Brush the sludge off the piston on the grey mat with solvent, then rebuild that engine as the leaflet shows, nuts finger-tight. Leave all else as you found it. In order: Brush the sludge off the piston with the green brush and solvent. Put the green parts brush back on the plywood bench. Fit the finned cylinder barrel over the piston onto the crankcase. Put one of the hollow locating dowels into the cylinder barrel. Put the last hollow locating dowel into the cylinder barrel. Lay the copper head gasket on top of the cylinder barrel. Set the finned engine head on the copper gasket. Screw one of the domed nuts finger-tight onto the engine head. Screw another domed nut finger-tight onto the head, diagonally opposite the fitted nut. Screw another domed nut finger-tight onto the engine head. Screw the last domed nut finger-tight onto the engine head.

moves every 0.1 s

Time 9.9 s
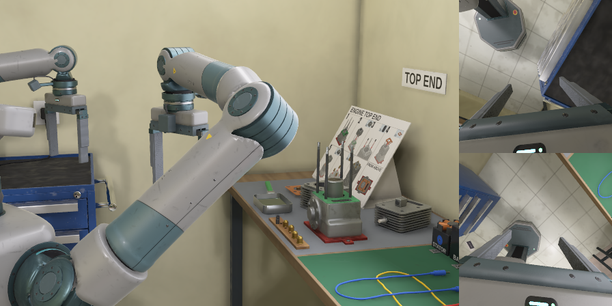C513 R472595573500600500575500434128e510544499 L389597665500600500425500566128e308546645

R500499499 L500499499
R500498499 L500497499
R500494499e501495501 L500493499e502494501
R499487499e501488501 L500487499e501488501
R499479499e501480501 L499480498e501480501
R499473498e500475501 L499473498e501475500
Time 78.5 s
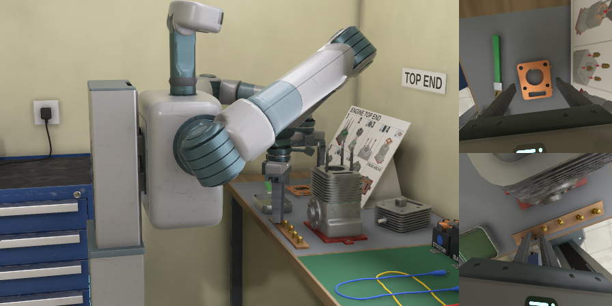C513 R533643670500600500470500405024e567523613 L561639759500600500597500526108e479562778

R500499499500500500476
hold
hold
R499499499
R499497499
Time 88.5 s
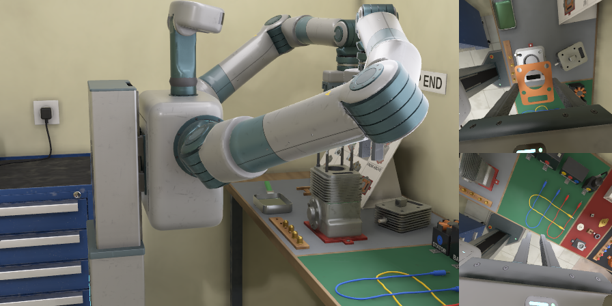C513 R570573558500600500553500416024e555534479 L575581650500600501597500522092e536514725

L507500432e528493442
L505500446
L503500467
hold
L499499496
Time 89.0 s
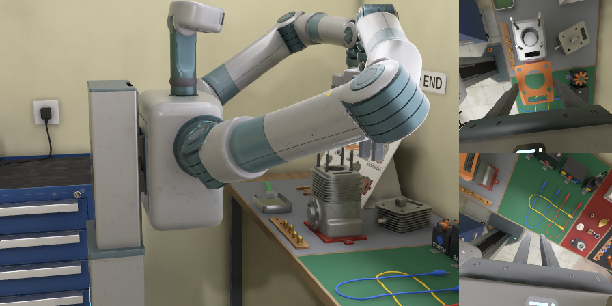C513 R570573558500600500553500415024e555534479 L578581629500600501597500522092e544512707

hold
hold
hold
hold
hold
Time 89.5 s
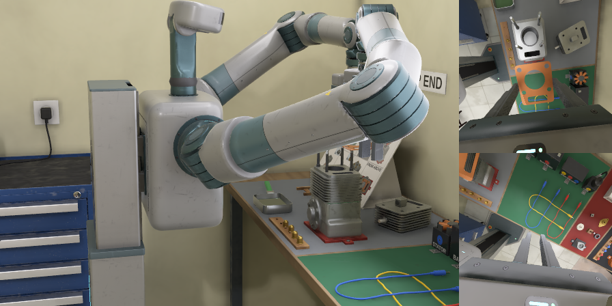C513 R570573558500600500553500415024e555534479 L578581629500600500598500522092e544512707

R498499503 L498500503
hold
L498500503
hold
hold
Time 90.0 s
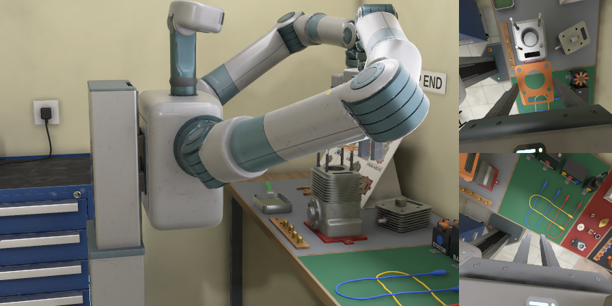C513 R570573559500600500553500416024e555534480 L578581629500600500598500522092e544512708

hold
R499499501500499500540 L495500518
R499499501500499500540 L491502536500501500500
R499498502500500500540 L487503553e481507547
R498498502499500500540 L485504560e477508551
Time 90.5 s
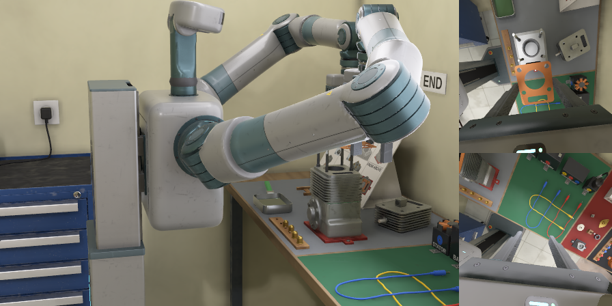C513 R570573559500600501554500416088e555534480 L575582640500600500598500521092e541514716

R498498502499500500540 L486504556e476508547
R498499500500500500525 L488504549
L490502537
L493502528
L495503517
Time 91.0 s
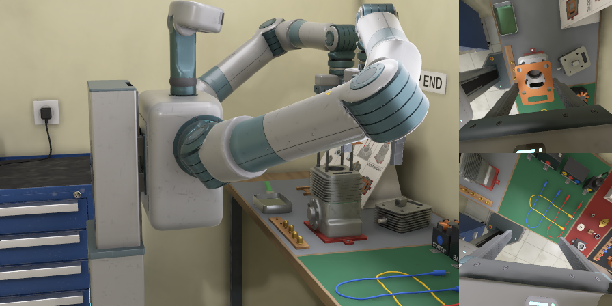C513 R570573558500600501554501416128e555534480 L571584658500600500598500521092e532517732

L497505509
L498506503
L498507501
L499509501
L499511501
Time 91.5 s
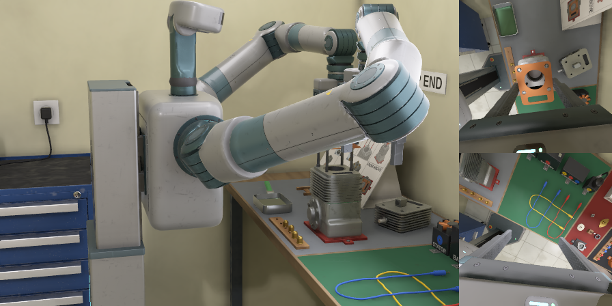C513 R570573558500600501554501416128e555534480 L571586659500600500598500521092e532519734

L499517501
L498523501e506510502
L498528501e506512502
L498529501e507513502
L498524500e506511501
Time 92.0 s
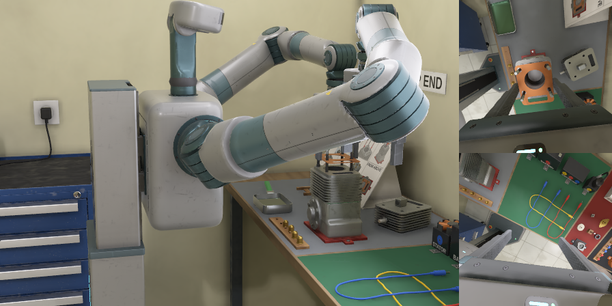C513 R570573559500600501554500416128e555534480 L571597659500600500598500521092e534523735

L499517500e505509501
L499510500
L499506501
L499502501
hold
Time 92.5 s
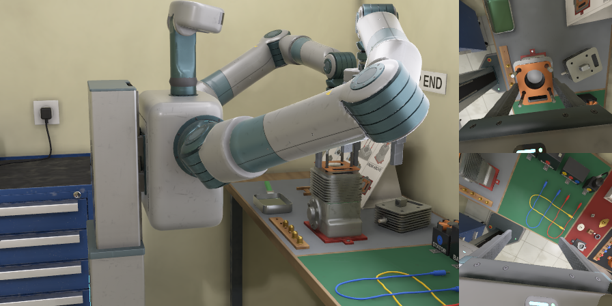C513 R570573559500600501554500416128e555534480 L571601659500600500598500521092e535525736

hold
hold
hold
L499500500
hold
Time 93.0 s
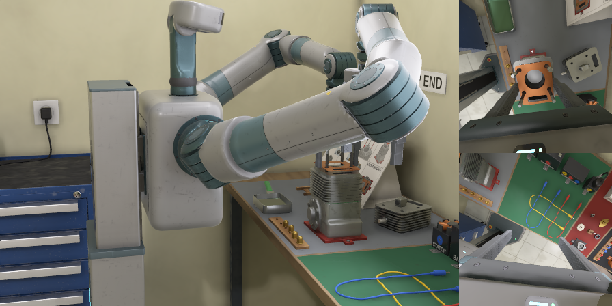C513 R570573559500600501554500416128e555534480 L571601659500600500598500521092e535525736

L499501500
L499501501
hold
hold
L498500501
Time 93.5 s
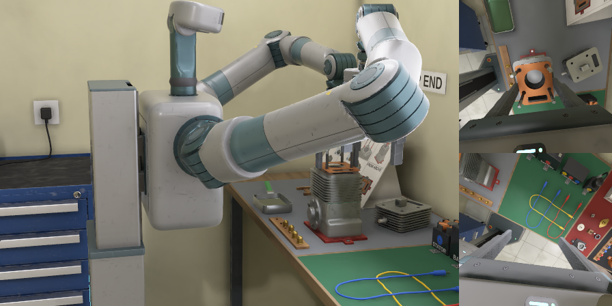C513 R570573559500600501554500416128e555534480 L571602659500600500598500521092e535526736

hold
hold
L498500500
hold
hold
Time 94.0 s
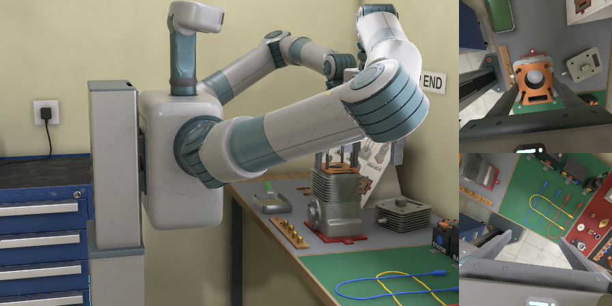C513 R570573559500600501554500416128e555534480 L571602659500600500598500521092e535526736

L500499500
hold
L500499501
L499500502
L498501502
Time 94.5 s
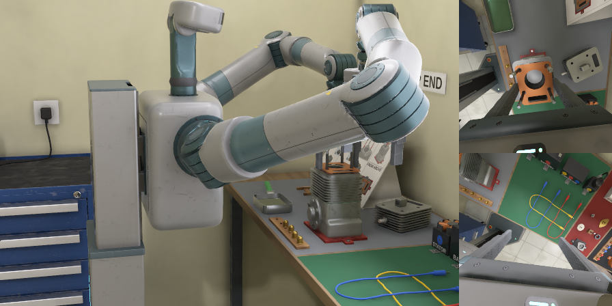C513 R570573559500600501554500416128e555534480 L571602659500600500598500521092e536526735

L498503501
hold
hold
hold
hold
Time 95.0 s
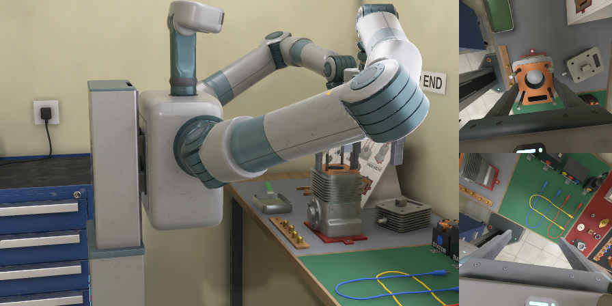C513 R570573559500600501554500416128e555534480 L571603659500600500598500521092e536527736

L498499501500500500516
hold
hold
hold
R504503512 L499491500
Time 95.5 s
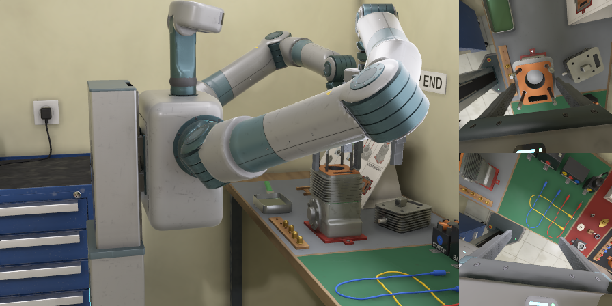C513 R570573559500600501554500416128e555534480 L571603659500600500598500521108e536527736

R512510531 L499477500
R522517552e536488542 L499457502
R529523568e545488556 L498439504
R533526576e547489565 L492434517
R534527580e547494570 L482441536
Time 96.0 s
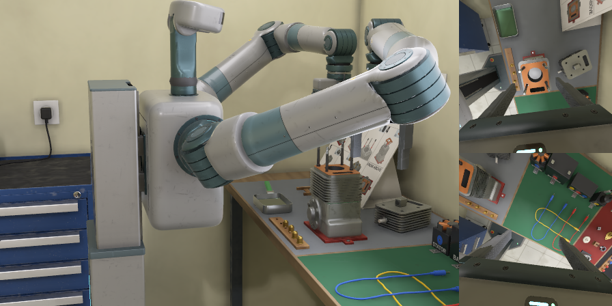C513 R580581581499600500554500416128e568530496 L570584661500600500598500521108e531519735

R534527580e544499573 L473458556
R534527581e540503575 L467473570
R534528581e536506576 L465486576
R535528581e532510578 L465493578
R536527580e527512579 L465497578
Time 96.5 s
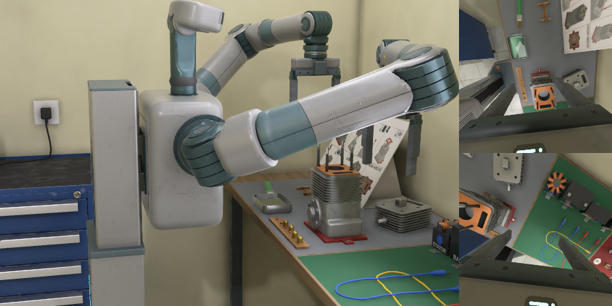C513 R595593614499600499554500416128e584530526 L557574690500600500598500521108e509521755

R536528579e522515580 L465499577501500500500
R535527578 L465499577
R535528578 L464499577e440533534
R535530577 L465499576e442534529
R535533576 L466499574e445534524
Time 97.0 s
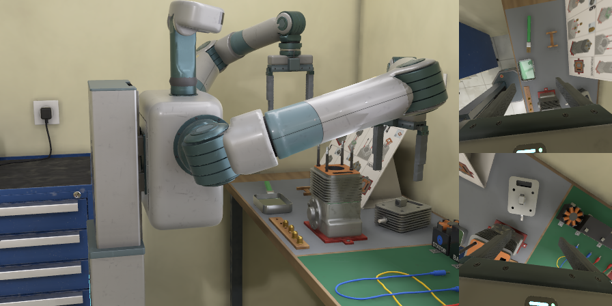C513 R609605647499600499554500416128e591537560 L543574722501600499598499521108e483535771

R533540572 L469500566e454532518
R531547566 L475500555e464525512
R525551552 L482499538
R517549535 L490499520
R510539518
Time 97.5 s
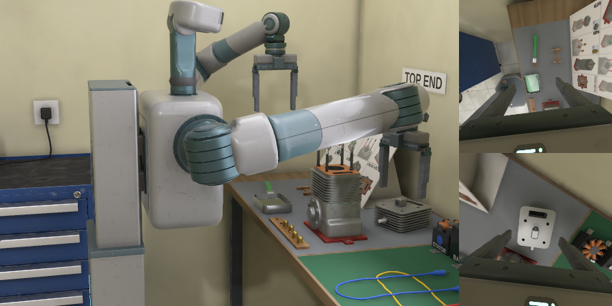C513 R619624670499600500554500416128e590551588 L535575741500600500598500521108e468545776

R505523506
L499498498
hold
R499499500500500500500
hold
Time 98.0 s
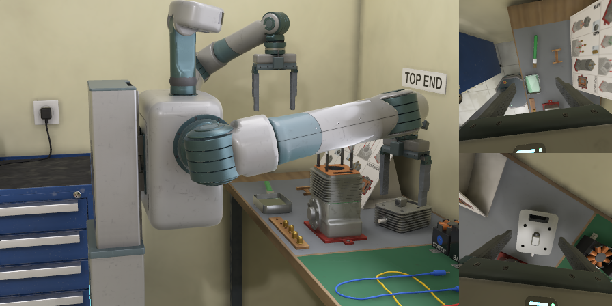C513 R620628671500600500554500416128e590555591 L535574741500600500598500521108e468545776

hold
hold
R499499498
hold
L499499498
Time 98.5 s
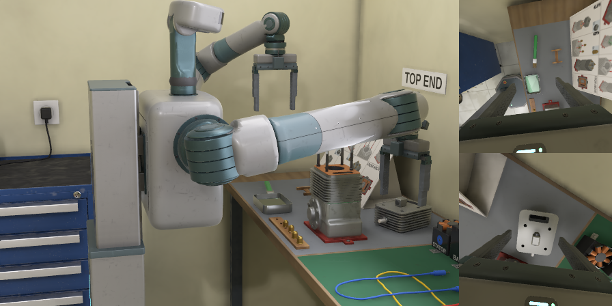C513 R620628671500600500554500416128e590555591 L535574741500600500598500521108e468545776

L500498497
hold
L500498497
hold
L499499498
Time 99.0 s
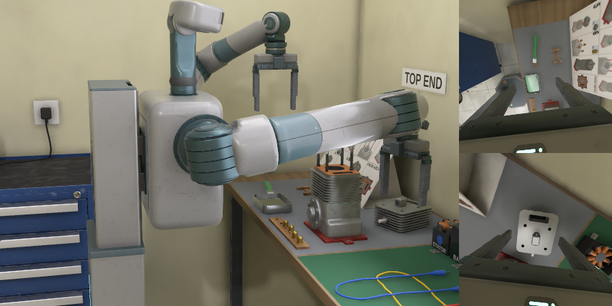C513 R620628671500600500554500416128e590555591 L535574740500600500598500521108e468544776

hold
hold
R499506499
R499517500
R499525500
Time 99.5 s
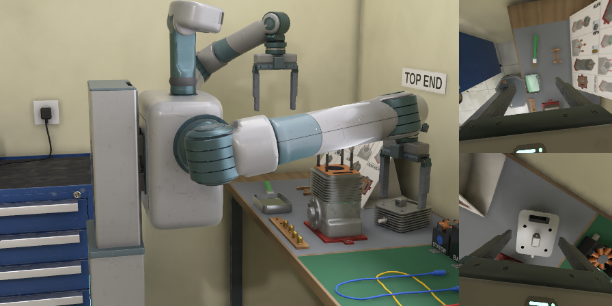C513 R620630671500600500554500416128e590556591 L535574740500600500598500521108e468544776

R499527500
R499523499
R499519499
R499512499
R499506499
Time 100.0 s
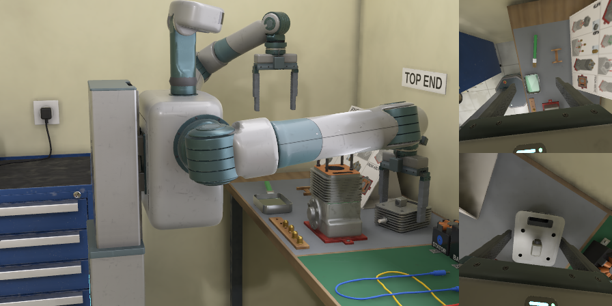C513 R620640671500600500554500416128e590562592 L535574740500600500598500521108e468544776

hold
hold
hold
hold
hold
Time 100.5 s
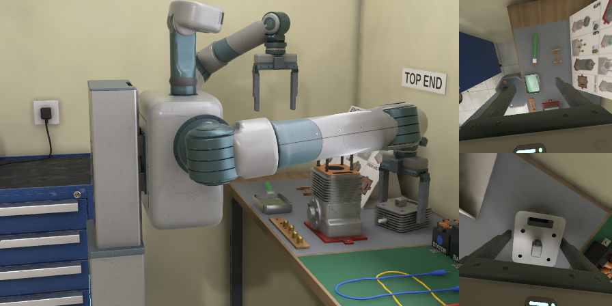C513 R620641672500600500554500416128e590562592 L535574740500600500598500521108e468544776

R499499497
hold
hold
hold
hold
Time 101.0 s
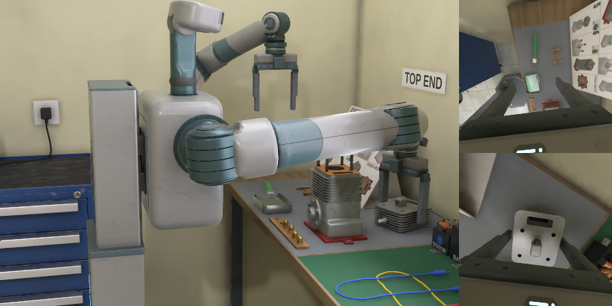C513 R620641671500600500554500416128e590562591 L535574740500600500598500521108e468544776

R499498499500500500460
R499498499500500500460
R498498499500500500460
R498498499500500500490
R498493499500501500490
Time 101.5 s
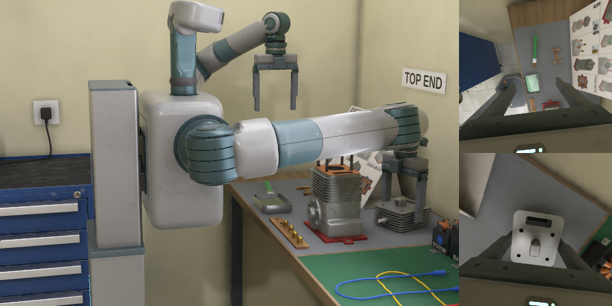C513 R620641671500600500554500416108e590562591 L535574740500600500598500521108e468544776

R498478499500504500490
R498458499500511500500
R498433498501522499500
R497414496501533499500
R494408494500539499500e489449501
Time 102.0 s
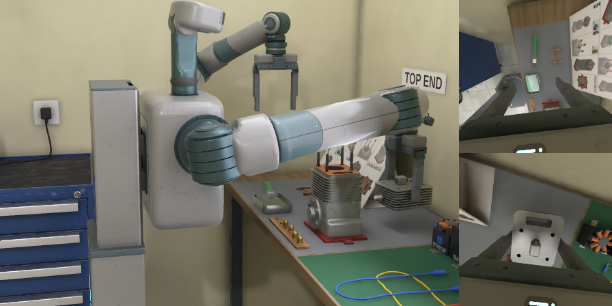C513 R620621671500600500530500405108e590553590 L535574740500600500598500521108e468544776

R492408492500542500500e486447500
R489411489500542500500e485448498
R484413486501543500500e485449492
R479415480501543500500e485449485
R471420473500543500500e484450476
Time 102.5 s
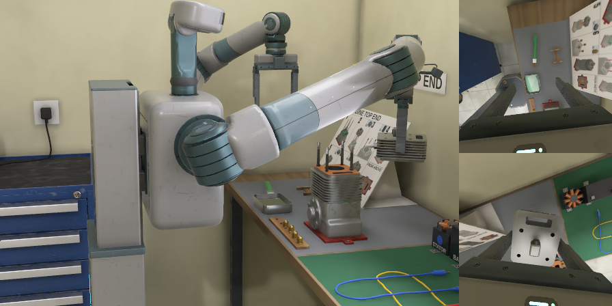C513 R615590667500600500475500403108e584531587 L535574740500600500598500521108e468544776

R461431464500542500500e485451464
R452445456500542500500e486454452
R444464449500542500500e487459442
R440480444500542500500e486464437
R438492442500542501500e483468437
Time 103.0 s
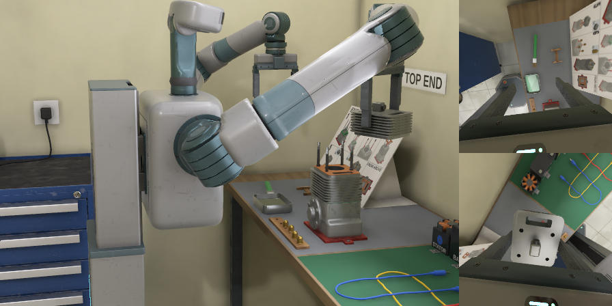C513 R594571648501600500420501440108e579512566 L535574740500600500598500521108e468544776

R440498444500540501500e481472442
R448503452500535501500e482478453
R460505463500527501500e486484466
R476504478500516501500e492492481
R489500489500508501500e497497493
